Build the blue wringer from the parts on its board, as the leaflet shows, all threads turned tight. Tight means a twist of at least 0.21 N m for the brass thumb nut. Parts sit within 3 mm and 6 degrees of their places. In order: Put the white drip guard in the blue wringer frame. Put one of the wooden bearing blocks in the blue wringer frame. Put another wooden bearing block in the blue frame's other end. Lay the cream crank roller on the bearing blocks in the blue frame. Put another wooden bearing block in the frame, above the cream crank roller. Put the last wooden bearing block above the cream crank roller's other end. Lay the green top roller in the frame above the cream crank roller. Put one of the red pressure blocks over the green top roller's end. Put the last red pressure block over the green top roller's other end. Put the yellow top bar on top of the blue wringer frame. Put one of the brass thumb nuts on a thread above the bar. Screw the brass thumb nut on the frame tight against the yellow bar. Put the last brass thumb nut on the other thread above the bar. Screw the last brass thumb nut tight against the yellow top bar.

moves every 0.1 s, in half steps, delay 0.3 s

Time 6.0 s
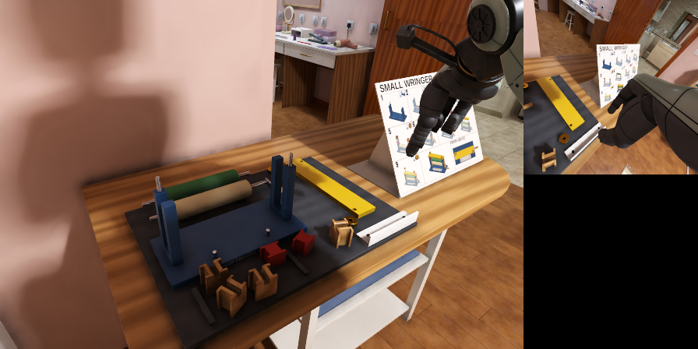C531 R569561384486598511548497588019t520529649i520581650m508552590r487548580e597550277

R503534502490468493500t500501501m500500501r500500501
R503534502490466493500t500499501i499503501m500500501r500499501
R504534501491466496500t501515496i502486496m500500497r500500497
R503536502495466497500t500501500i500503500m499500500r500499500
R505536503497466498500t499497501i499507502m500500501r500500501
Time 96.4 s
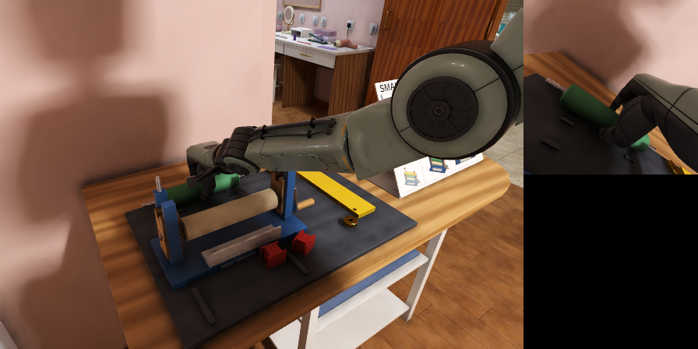C531 R462608418483594528449467579021t519528648i520584650m508553581r487549573e548523324

R509472491
R511474491m500501498r500501497
R510476493500500500500
R509472494
R506460495502498501500
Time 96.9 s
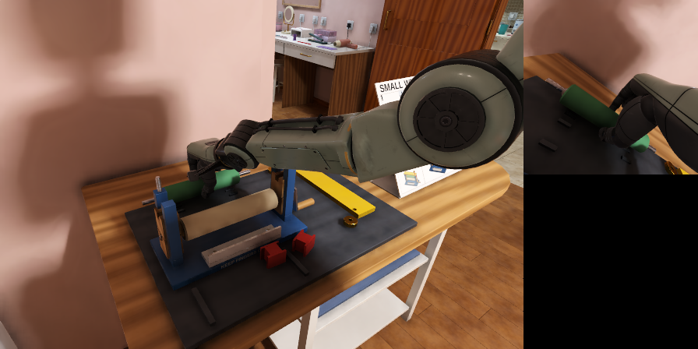C531 R463606418482595526448468579021t519528648i520584650m508553577r487550569e550524323

R509454491503498502500
R511452491505500503500
R510446490505500503500
R509440487507500505500
R510434483507500505500
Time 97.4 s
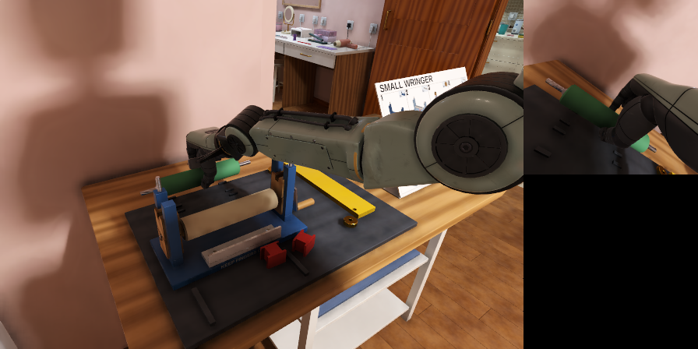C531 R463598417481594527448467578021t519528648i520584650m508554576r487551567e554529319

R513426478507500505500
R516416474508500506500
R522414466510502507500
R527416458510502507500
R535430444510500507500
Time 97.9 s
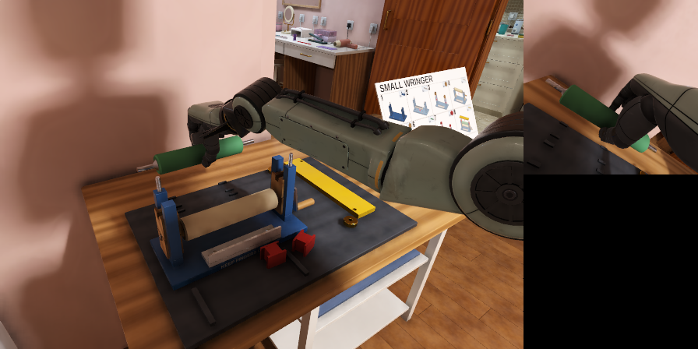C531 R466578413477591534450459576021t519528648i520584650m508554576r487551567e562537309

R543450430510500507500
R550472415510500507500
R555490409511500505500
R552506412511500505500
R548518419510500507500
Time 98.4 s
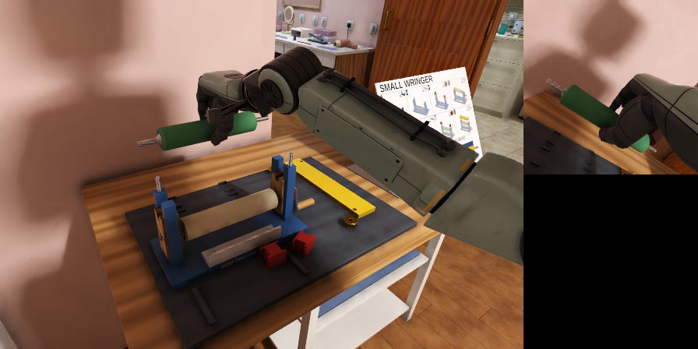C531 R476561397471586542453449572021t519528648i520584650m508554576r487551567e576546294

R537534438508500506500
R518552464505500503500
R506556485
R500548493
R501530496
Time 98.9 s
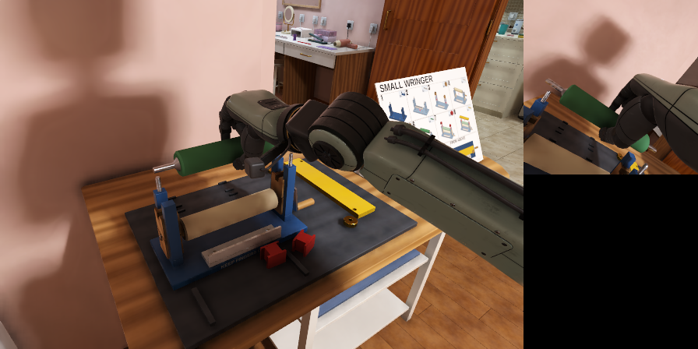C531 R487565381467581549456441568021t519528648i520583650m508554576r487551567e591550280

R502512494
R503500495
hold
hold
R495504494500502500500
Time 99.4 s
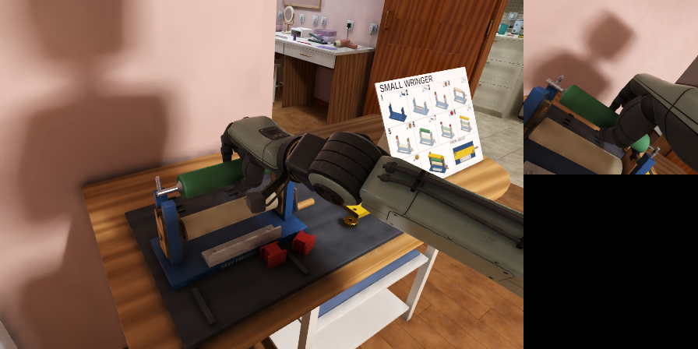C531 R487574380467580549456441568022t519528648i520583650m508554576r487551567e593550278

R490506490
R493504490503502500500
hold
R503498495500500500500
R502498497
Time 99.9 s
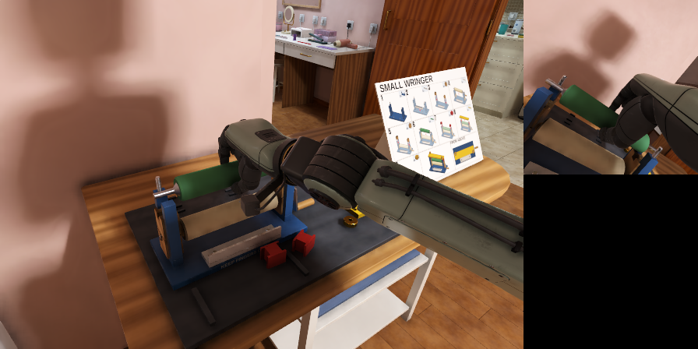C531 R485575379468580550457440568022t519528648i520583650m508554576r487551567e592550278

hold
R501502496
R502516497
R502530497
R502530497
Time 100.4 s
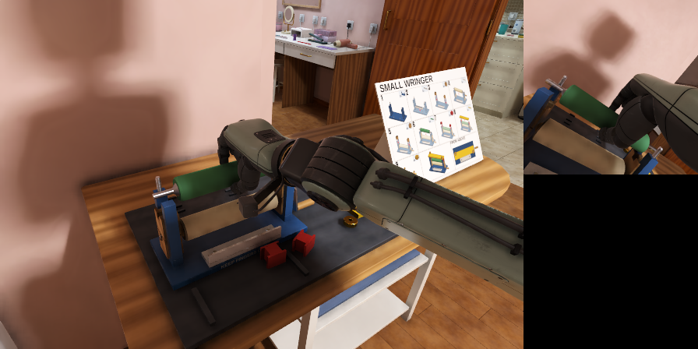C531 R485575379468580550457440568022t519528648i520583650m508554576r487551567e592550278

R501524496
R501520496
R502516497
R502512497
R502512497
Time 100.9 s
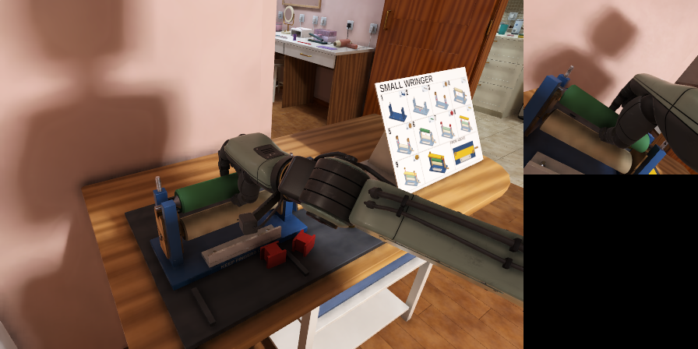C531 R485583379468580550457440568022t519528648i520583650m508554576r487551567e592550278

R501510496
R501506496
hold
R502500497
R502500497
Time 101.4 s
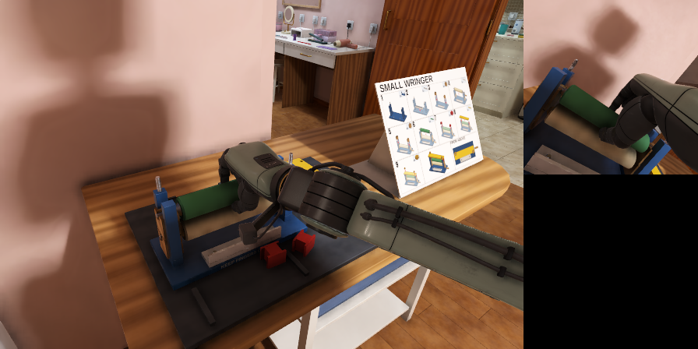C531 R485586379468580550457440568022t519528648i520583650m508554576r487551567e592550279

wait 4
R503500495
hold
hold
hold
R501502498499498502500t501516496i503485496
R501502498498498503500t500499500i500499500
R502502497499500502500i500501500
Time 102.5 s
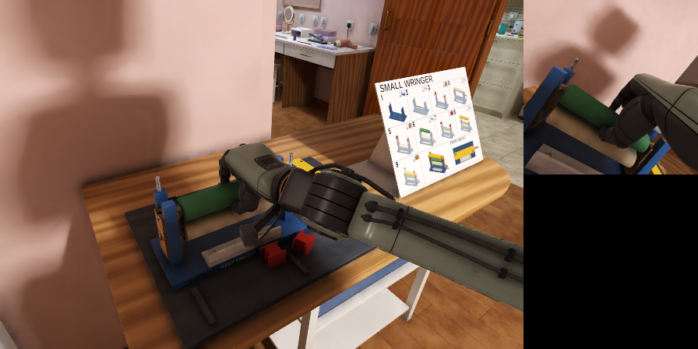C531 R485586379468580550457440568021t519528648i520584650m508554576r487551567e592550278

R501502496501502498500
R501502496501500498500t500500499i500501500
R502502497499498502500t500499500
R502502497500500500500t500495500i500504500m500500501r500500501
R502498497t500493500i500508500m500499506r500498506
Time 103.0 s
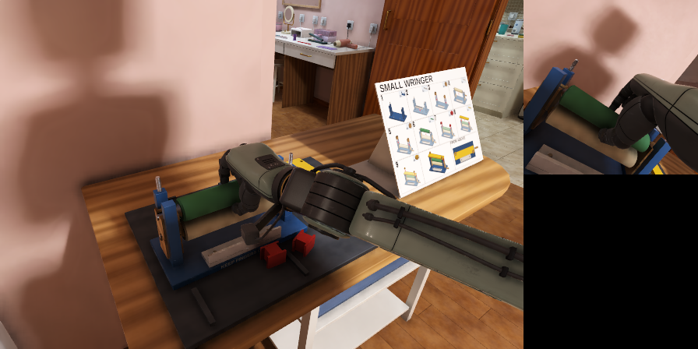C531 R485586379467580550457440568025t519526649i520586650m508554576r487551567e592550278

R508484486501502498500i500508500m500500507r500499506
R517468476t501497500i500503500m500500507r500500508
R536458467m500500507r500499507
R553462467m500499506
R563486481497496498500t500501500r500499503
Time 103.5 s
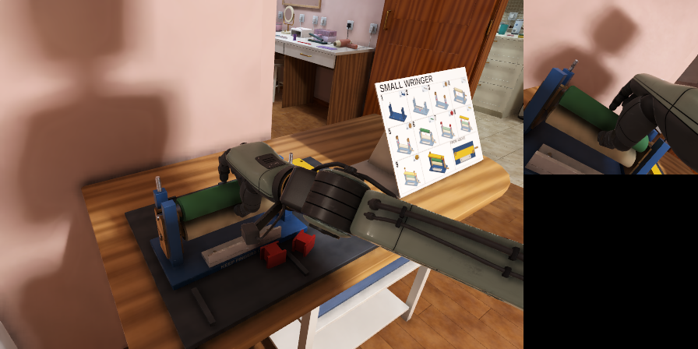C531 R486584377468580550457441568035t519519648i520594650m508553582r487549573e595550277

R566510497491492496500m500500502
R555518505486492495500r500500501
R535514505485490494500
R525512503486490492500
R524512505484488491500
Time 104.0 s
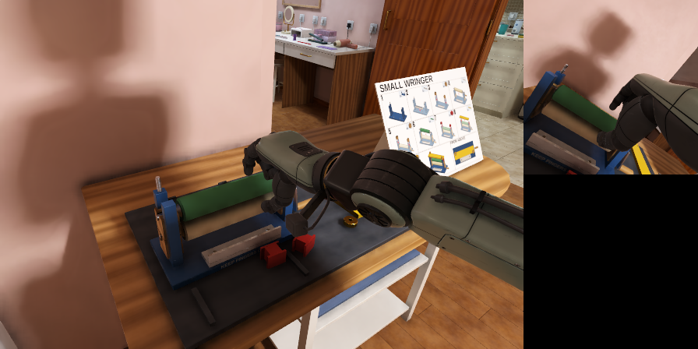C531 R500578372467583546454444569034t520519648i520593650m508552589r487548579e604549269

R530514506480484491500
R536516508477482491500
R537520509475482490500
R537522509472480488500
R539524508472480488500
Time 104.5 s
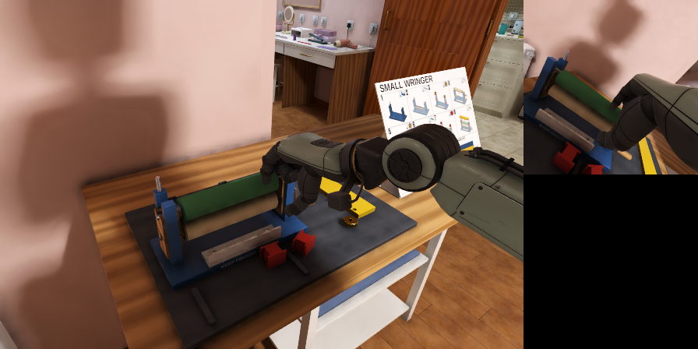C531 R508582374470591528443459571034t520520648i520593650m508553589r487548580e602549268

R536524508474480489500
R534526507474480489500
R530526506475482490500
R520526502480486491500
R513526499483488493500
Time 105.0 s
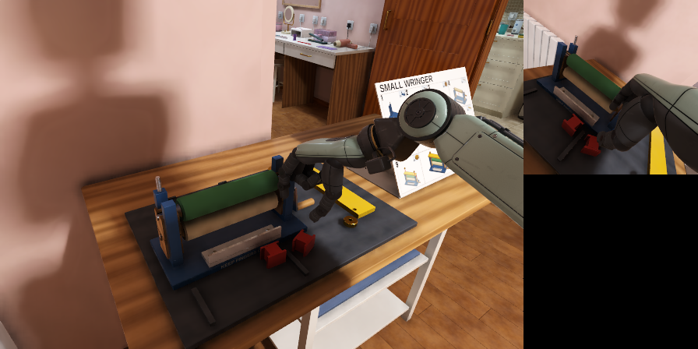C531 R519589375476597500427482566034t520520648i520593650m508553589r487548580e596550278

R505528496489492495500
R499526494495496497500
R499516494
hold
hold
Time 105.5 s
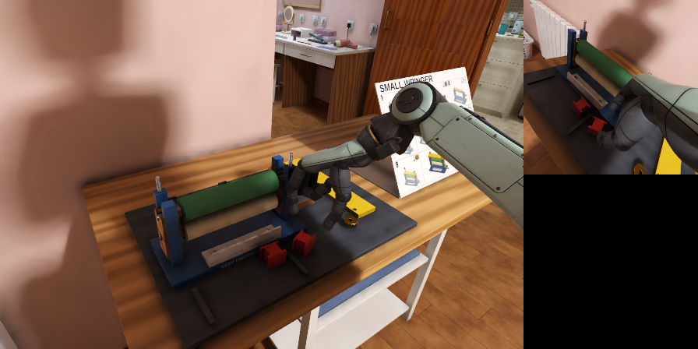C531 R524596375485597480418499557034t520520648i520593650m508553589r487548580e592549290

R500504497
R498514496t500503500i500496500
R497526493498500499500t500504500i500495500
R497532490t500504500
R496532492t500504500i500495500
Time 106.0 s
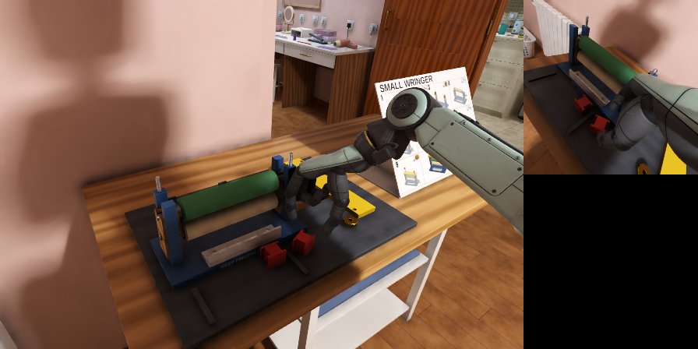C531 R523599375486597479418500557033t520520648i520592650m508553589r487548580e592549290

R496528492504500498500i500495500
R497520490508500496500t500503500
R499512492t499503500i500495500
R500506497t499503500i500495500
R503502500499500502500t499503500i500495500
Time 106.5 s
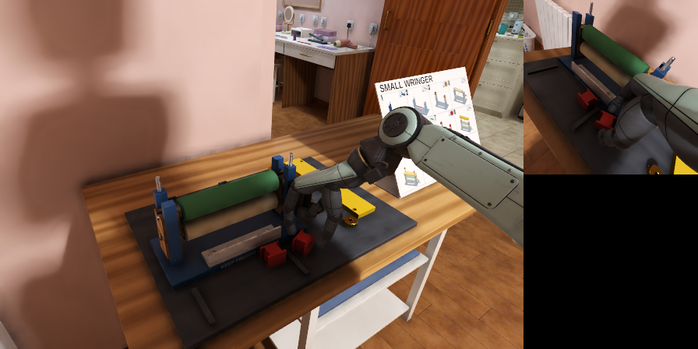C531 R522607373488597481418501557024t520525648i520585650m508553589r487548580e592549288

Rt500504500i500495500
R503500500499500502500t500504500i500495500
R501500498496500502500t501504500i501495500
Rt500501500i500497500
R501502498499500502500t501506499i501493498m500500499r500500499
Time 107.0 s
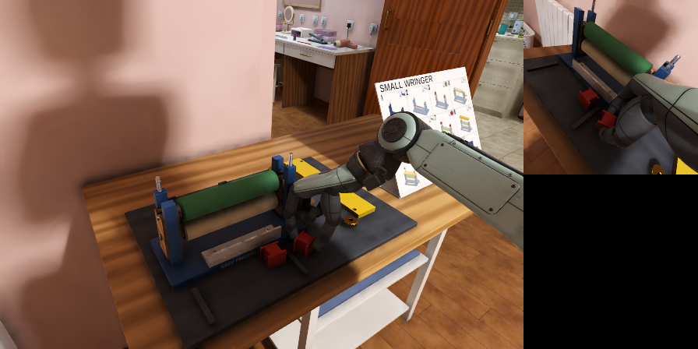C531 R522607373487597481418501557017t519529648i520579650m508553589r487548580e592549288

R501502498499500502500t501513497i502487496m500500496r500500496
Rt502519495i503482494
Rm500500496r500500496
Rt502519495i503482494m500500496r500500497
R501498498m500500496r500500497
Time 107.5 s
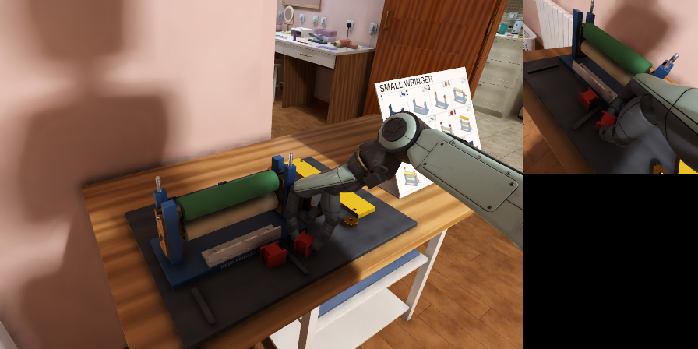C531 R522607373486597478418501557014t519531648i521576650m508553586r487548577e592549289

R501484498500502500500m500500496r500500497
R502470497500504500500m500500496r500501497
R502466497500512500500
R502466497500524500500m500500497r500501497
R502462497500532500500m500501497r500501497
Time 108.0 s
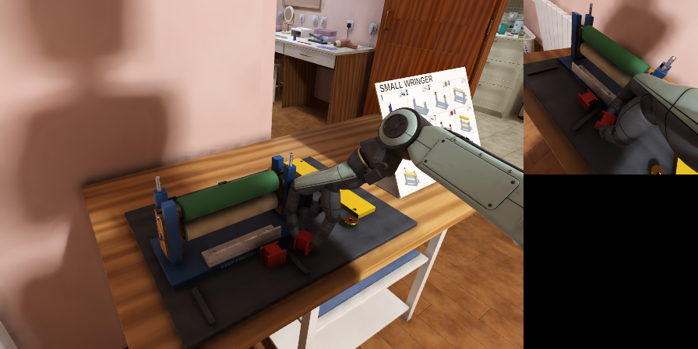C531 R522605373486597479418501558013t519532648i521576650m508553581r487548572e592549289

R503460495500534500500
R502458497502536501500
R502460497500536500500m500500499r500502499
R502458497500536500500
R502458497500536500500
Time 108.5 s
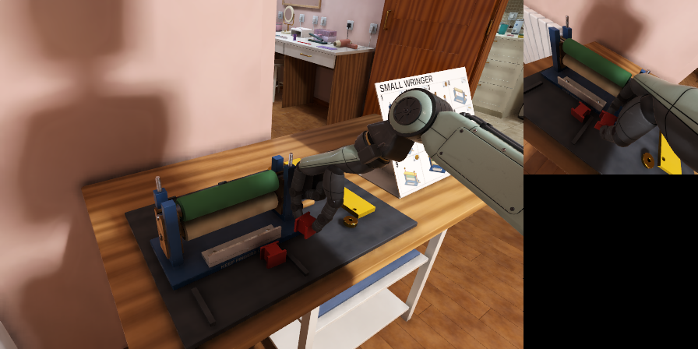C531 R522593373480597484439500579014t519532648i521576650m508554576r487550568e595550281

R501458496500536500500
R501458496500536500500
R502458497500536500500
R501458498500536500500
R499458502500536500500
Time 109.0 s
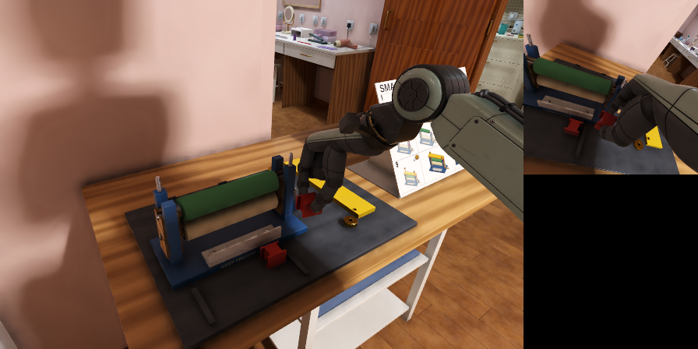C531 R522581373476597492469500595014t519532648i521576650m508554576r487552568e596550277

R498460503500536500500
R495460507500536500500
R495462511498536499500
R491466516498534499500
R489468522501534498500
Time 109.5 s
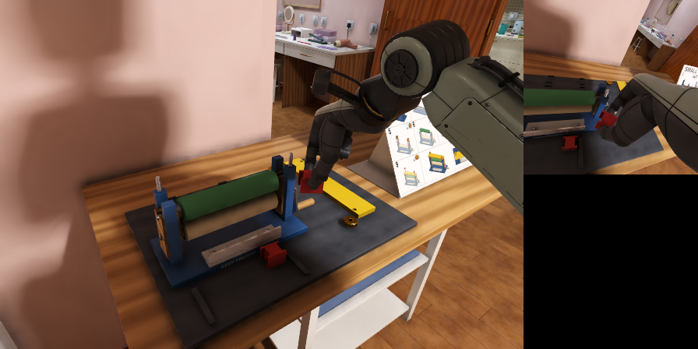C531 R521569374474596501504500600014t519532648i521576650m508554576r487552568e593550280

R488474528501536498500
R486478530500536500500
R484484533500536500500
R483488534500536500500
R485490536500536500500
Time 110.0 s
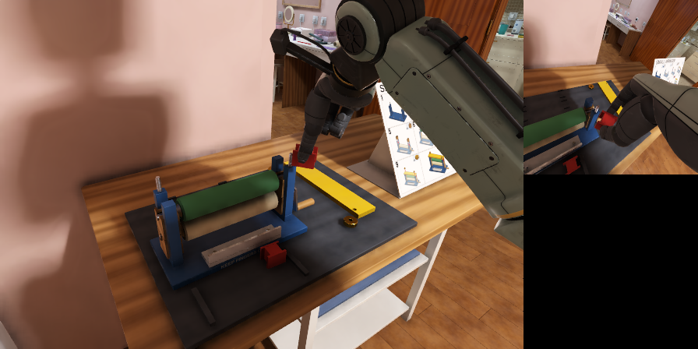C531 R519561381476597509534500594014t519532648i521576650m508554576r487552568e584548288

R485490536500536500500
R485490536501536498500
R484494533501536498500
R489506522500534500500
R495520511500532500500
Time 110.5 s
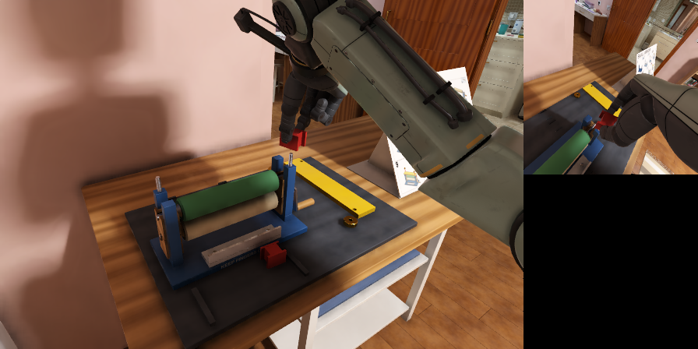C531 R514558391480597517565501576014t519532648i521576650m508554576r487552568e570543300

R499532502500524500500
R501540498500516500500
R502542497500508500500
R501536498
R502520497
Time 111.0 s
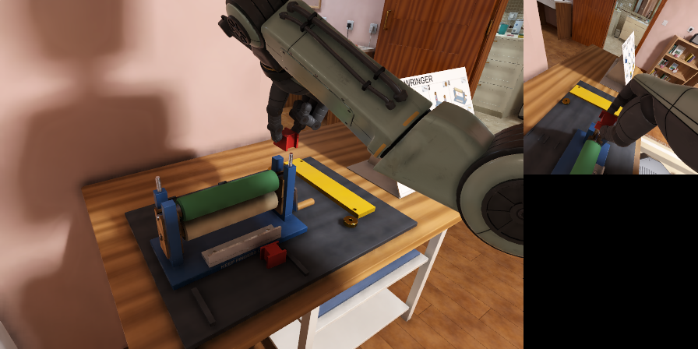C531 R512563396486597521584500555014t519532648i521576650m508554576r487552568e560537307

R502506497
hold
hold
hold
hold
R501498498
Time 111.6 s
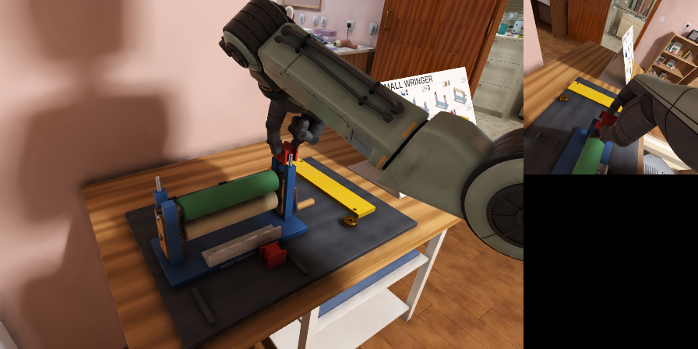C531 R512569396486597522585500553014t519532648i521576650m508554576r487552568e561538306

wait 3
Rt503519495
R500502497497500500500
R498504499
R500508500
R502512497
R502512497
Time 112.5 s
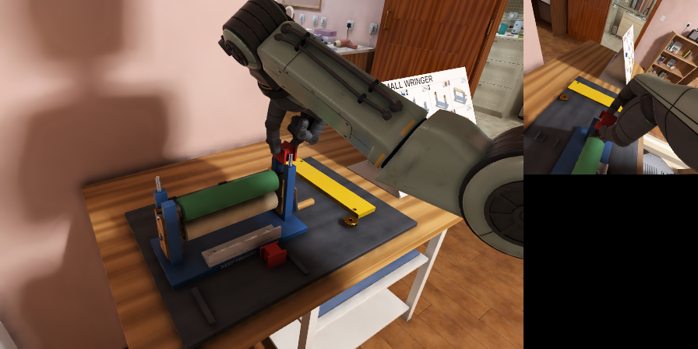C531 R512569397486597520585501553014t520532648i521576650m508554576r487552568e560537307

R502512497
R502510497
R501510498
R501510498
R501508498
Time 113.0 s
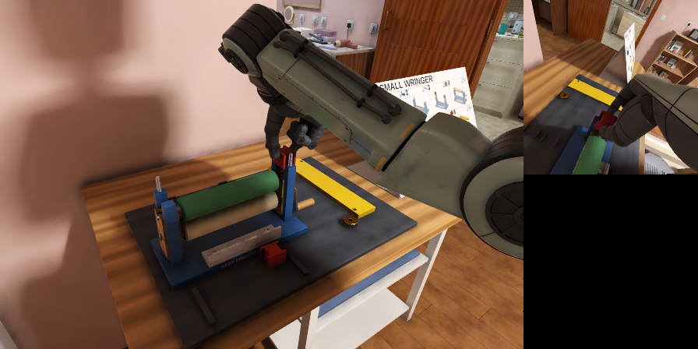C531 R512572396486597520585501553014t520532648i521576650m508554576r487552568e561538307

R502504497
hold
hold
hold
R502502497507500505500
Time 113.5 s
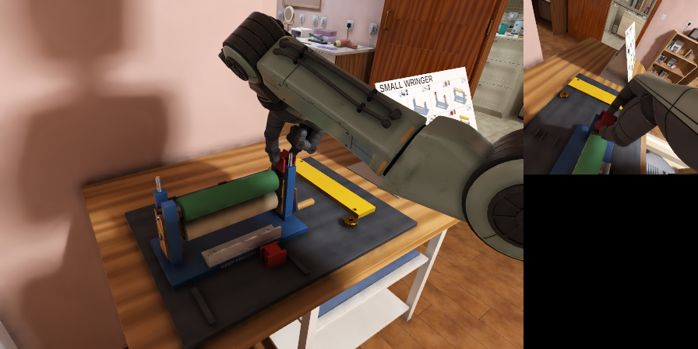C531 R512574396486597520585501553014t520532648i521576650m508554576r487552568e561538306

R503504495516500509500
R505506493522500513500
R506508492526500516500
R506508492527500517500
R505510493527500517500
R502510494526500516500
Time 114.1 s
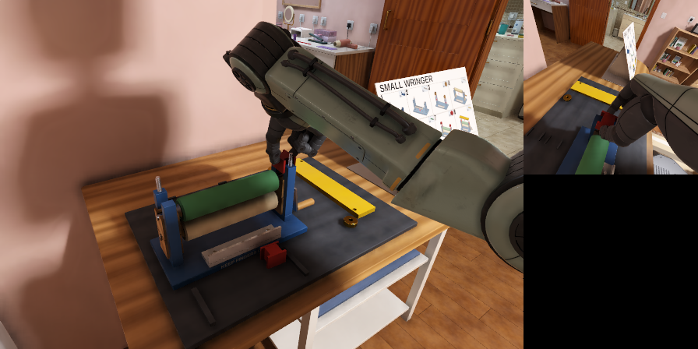C531 R512574396479592532585501553014t520532648i521576650m508554576r487552568e568542300

R502510494521500515500
R503510495515500510500
R502512497
R501512498
R500512500497500498500
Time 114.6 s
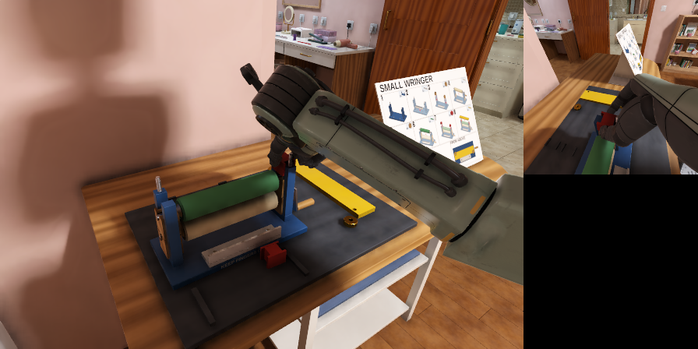C531 R512576396467579551585501553014t520532648i521576650m508554576r487552568e576546291

hold
hold
hold
R501502498502500501500t501510498i501491498
R501504498503500502500t499500500i500499500
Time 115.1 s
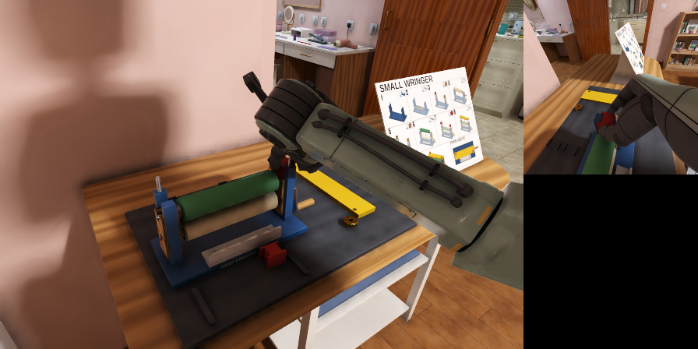C531 R512578396467579551585501553014t520532648i521576650m508554576r487552568e576546291

R501502498500500500500t500499500i500501500
hold
Rt500499500i500500499
R501500496502500501500t500498500i500501500
R504480491503500502500t499494500i499505500m500500501r500500501
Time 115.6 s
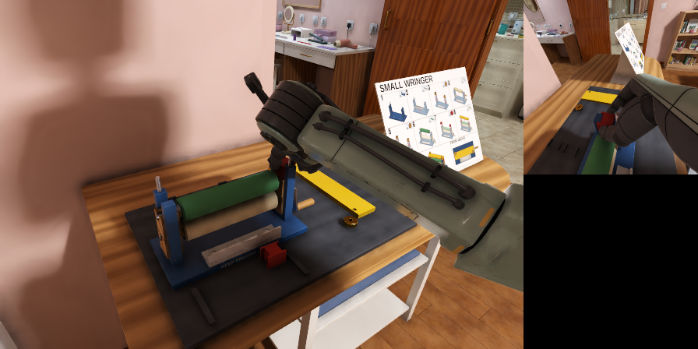C531 R512578396467579551585501553016t520531648i521578650m508554576r487552568e576546291

R508458486t499489500i499511500m500499506r500498505
R512438476503500500500t499488500i499514500m500498509r500497508
R512438462504500501500t500492500m500498509r500497508
R510480438506502502500t500498500i500505500m499500507r500499506
R505530417508504503500i500501500m499501505r500499504
